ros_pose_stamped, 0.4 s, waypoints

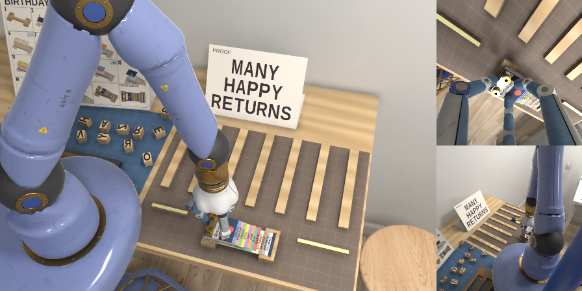R 285 -193 61, 0 0 -100, 42 -91 0, 37, tips 0 -32 147, 14 10 146, -27 14 150. Base. Camera -47 -514 896, 46 42 -78, 60 -80 -7
pose: {position: {x: 0.2848, y: -0.1935, z: 0.0610}, orientation: {x: -0.976, y: -0.217, z: 0.002, w: 0.001}}
gripper: {position: 0.0368}
thumb: {thumb_x: 0.0000, thumb_y: -0.0319, thumb_z: 0.1467}
index: {index_x: 0.0141, index_y: 0.0096, index_z: 0.1463}
middle: {middle_x: -0.0266, middle_y: 0.0143, middle_z: 0.1496}
base: {forward: 0.0000, left: 0.0000, turn_left: 0.000}

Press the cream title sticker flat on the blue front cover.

pose: {position: {x: 0.2765, y: -0.1910, z: 0.0736}, orientation: {x: -0.981, y: -0.195, z: 0.002, w: 0.001}}
gripper: {position: 0.0364}
thumb: {thumb_x: 0.0000, thumb_y: -0.0313, thumb_z: 0.1467}
index: {index_x: 0.0138, index_y: 0.0095, index_z: 0.1461}
middle: {middle_x: -0.0262, middle_y: 0.0142, middle_z: 0.1495}
